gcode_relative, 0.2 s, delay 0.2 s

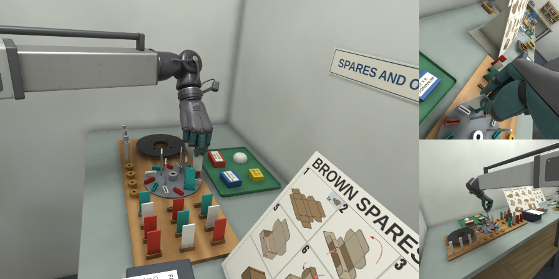R 778 -33 978, 0 3 -100, -15 -99 -3, 0, tips 15 40 122, 24 54 121, 7 52 123, -8 28 64, -17 31 56. Base. Camera 439 -605 1335, 49 76 -43, 86 -50 9

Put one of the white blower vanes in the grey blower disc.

G91 G1 X0.0 Y-0.3 Z-1.0
